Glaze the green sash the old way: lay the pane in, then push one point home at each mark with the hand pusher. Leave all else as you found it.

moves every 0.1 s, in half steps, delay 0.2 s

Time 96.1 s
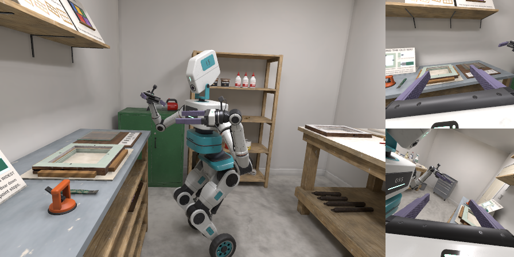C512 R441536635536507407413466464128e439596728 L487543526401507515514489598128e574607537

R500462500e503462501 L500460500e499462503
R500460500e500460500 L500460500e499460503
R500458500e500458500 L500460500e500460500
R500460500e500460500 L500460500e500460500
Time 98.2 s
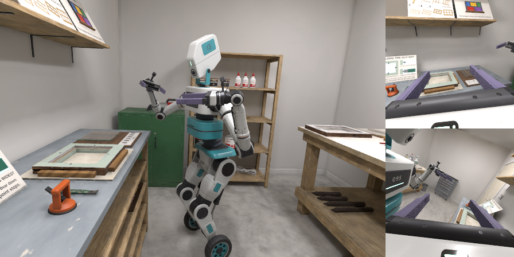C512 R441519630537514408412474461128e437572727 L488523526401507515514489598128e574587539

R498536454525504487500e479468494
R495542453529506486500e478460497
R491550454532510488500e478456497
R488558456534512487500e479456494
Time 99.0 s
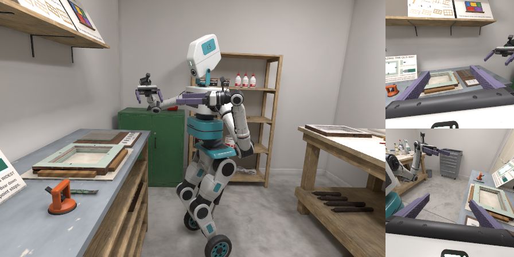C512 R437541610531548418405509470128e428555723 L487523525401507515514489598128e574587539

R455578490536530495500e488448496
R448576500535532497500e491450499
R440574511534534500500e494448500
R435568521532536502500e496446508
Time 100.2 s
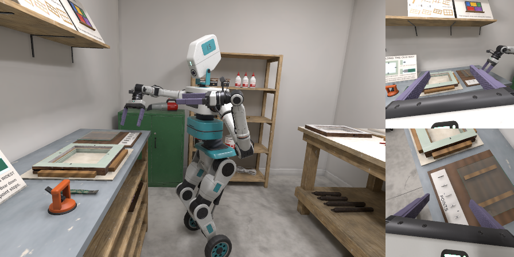C512 R398580623483589458413506548128e426526724 L488523525401507515514489598128e574587539

R470510524506514504500e503484503
R480508517505510503500e503486501
R490502509e501492497
hold
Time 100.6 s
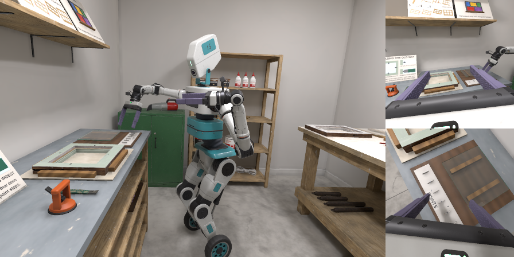C512 R392582629476591465419501558128e426522725 L487523526401507515514489598128e574587539

R500500500
hold
hold
hold
L498500501
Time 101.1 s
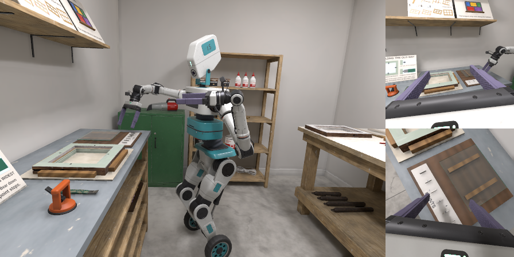C512 R391582629475591466419500558128e426522725 L488523526401507515514489598128e574587538

L495502504500504500500
L489502506500506500500
L486502509498508501500e486498496
L482502510498510501500e479498494
L477504514498512501500e478498490
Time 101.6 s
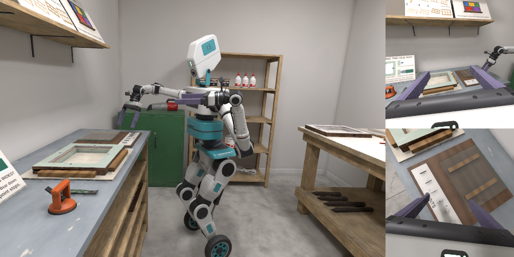C512 R391582629475591466419500558128e426522725 L485523527402507519518489598128e572586538

L474504517497514499500e477496487
L471502520497518499500e474494483
L468504523496520499500e472494484
L464506526496520499500e470494485
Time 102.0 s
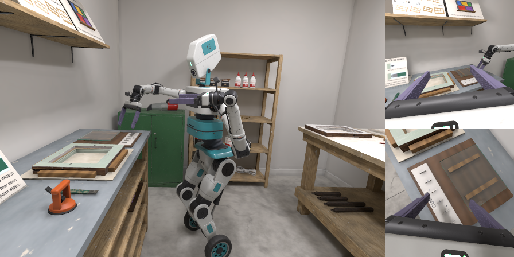C512 R391582629475591466419500558128e426522725 L480524530405508530530491595128e567585535

L462506531496522499500e467492483
L461506534494524500500e465488482
L459506536492526501500e462486481
L461508540491526499500e462482479
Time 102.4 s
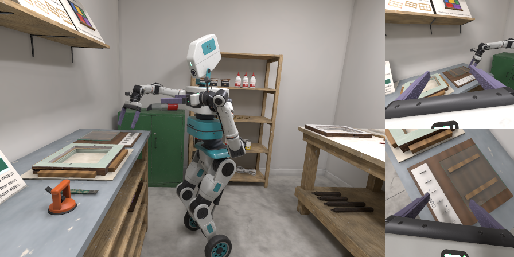C512 R391582629475591466419500558128e426522725 L471525537412510546546495589128e560583531

L459512543491526497500e462480479
L459514543489528497500
L460516545489528497500
L462518544488526496500
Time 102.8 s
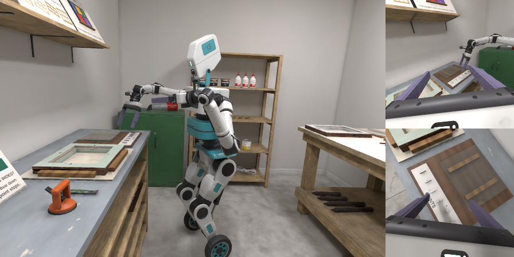C512 R391582629475591466419500558128e426522725 L462527547424515563564500577128e551578526

L464520543486526496500e465468482
L467524540486526496500e468464481
L469528535484524495500e469462483
L471530533484522495500e472460484
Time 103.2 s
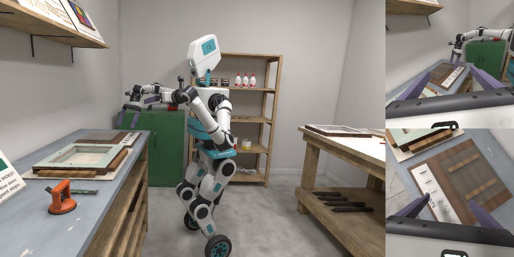C512 R391582629475591466419500558128e426522725 L454532556440525576579505561128e542571522

L473534528484522495500e474458483
L477538520485520492500e476458485
L482538514484518490500e479454486
L485538507483516493500e483452487
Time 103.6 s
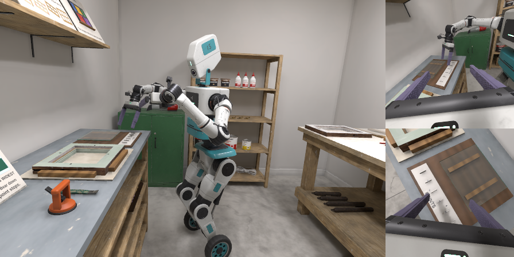C512 R391583629475591466419500558128e426522725 L448540562455537581589507546128e535562518

L487540498483514493500e490456489
L488542489482510491500e489458491
L493540484484510490500e491458492
L497538478485508492500e495454491
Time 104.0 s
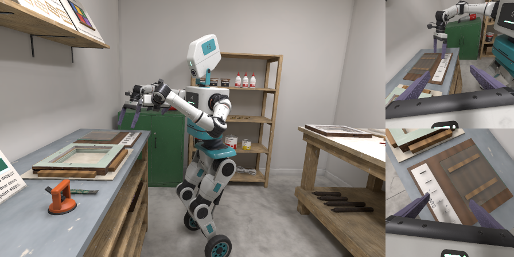C512 R391582629475591466419500558128e426522725 L445549562467550580594506534128e532552516

L498536469485506492500e499452492
L501532464485504492500e500456494
L504530461485502494500e503464495
L507528458487502494500e505466496
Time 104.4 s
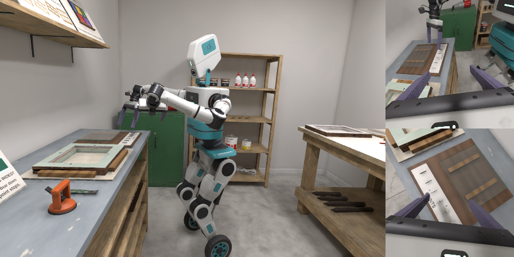C512 R391582629475591466419500558128e426522725 L444557556475561575596504528128e531542514

L508524453487502494500e501466497
L510520453487500494500e505464496
Re501500502 L512518454490498495500e508468498
L513516456491498497500e510472499
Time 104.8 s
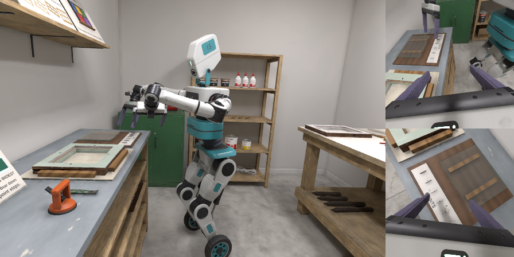C512 R391583629475591466419500558128e426522725 L446562546479569570596502527128e531534513

L513514456492498496500e508476499
L512508460492498496500e506478500
L513508462492498496500e506482500
L512508467493498498500e504484499
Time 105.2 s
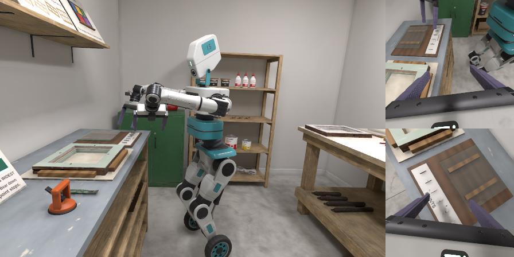C512 R391582629475591466419500558128e426522725 L449565536480573565596501528128e533529513

L512506471495498497500e506488500
L509502476e507486502
L506502481497498499500
L504502488497498499500
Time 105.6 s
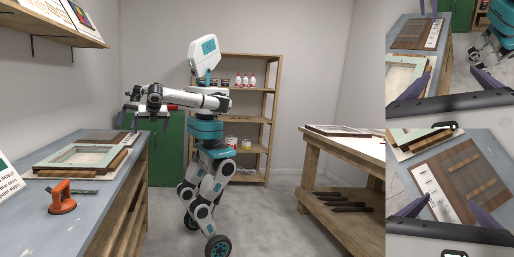C512 R391583629475591466419500558128e426522725 L452566530481576563596500529128e535526513

L504502492
hold
hold
hold
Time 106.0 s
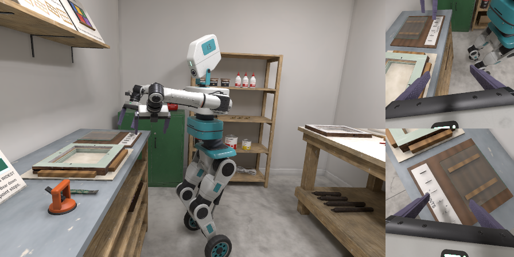C512 R391582629475591466419500558128e426522725 L452566528481576562595500530128e535525513

B500500501
B501500506
B501500514
B502500523
L502500499 B502500531
R501500497 B503500538
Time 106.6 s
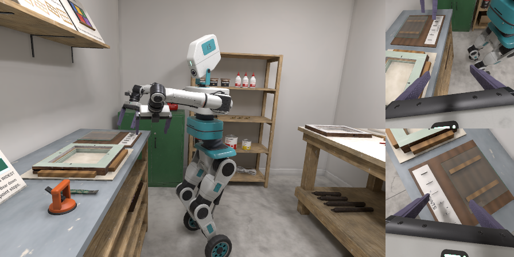C512 R392582625477591465417500556128e423522721 L455567526479576561594500533128e540525513

L502500499 B503500544
B504500550
L502500499 B505500557
B505501562
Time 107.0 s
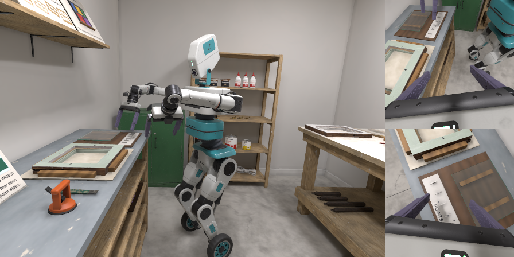C512 R395582606481591462411500545128e413522704 L471567516471576558590500545128e557525514

R499500498 L501500497 B505501567
B505500571
B506500575
B506500577
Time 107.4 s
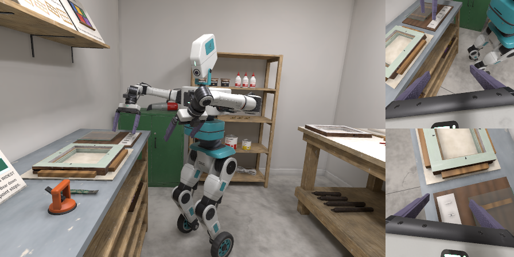C512 R404582578489591459404500527128e402522676 L497566504460576551579500561128e583525521

R502500499 B506501579
B506501581
B507500581
B507500580
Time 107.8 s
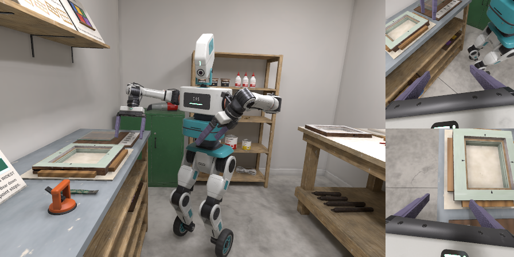C512 R423582547499591458400500503128e398522642 L530566498449576540562500579128e610525535

B506501579
B506501578
B506500575
B505500571
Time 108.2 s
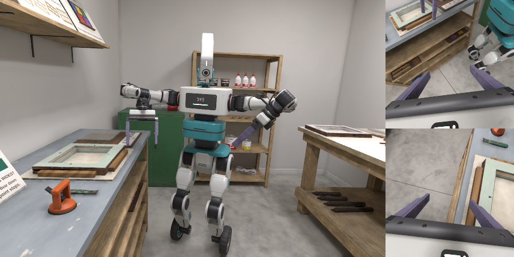C512 R449583521510591459402500478128e401522607 L565566500441576526540500591128e634525555

B505500567
B505500563
B505500557
L498500501 B504501551
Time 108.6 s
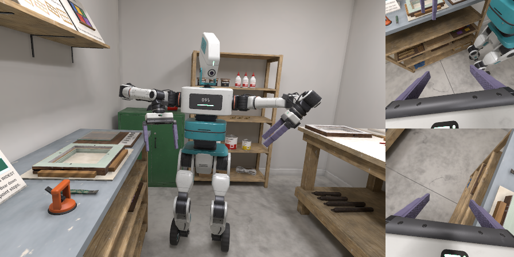C512 R477582505518591462410500457128e411522578 L595566509437576513520500598128e649525577

R498500501 L498500501 B503501544
B503500538
B502500530
R497500499 L497500499 B502500523
